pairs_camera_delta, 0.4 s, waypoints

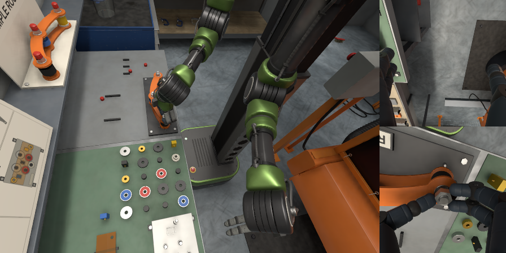R -107 -36 758, -10 56 82, 55 72 -42, 15, tips 0 -17 128, 12 17 130, -12 14 129. L 186 288 526, -13 59 79, 98 -4 19, 126, tips 0 75 145, 12 -74 147, -12 -74 147. Base. Camera 702, 12 -52 -84

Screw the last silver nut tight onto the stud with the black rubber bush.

R: position x=+0 y=-1 z=+0 rotation rx=+6.3 ry=-27.7 rz=-45.3 grip=+5 thumb thumb_x=+0 thumb_y=-2 thumb_z=+0 index index_x=+0 index_y=+2 index_z=+0 middle middle_x=+0 middle_y=+3 middle_z=+0 | L: position x=+0 y=+0 z=+0 rotation rx=-0.1 ry=-0.3 rz=+0.5 | base forward=+0 left=+0 turn_left=+0.0
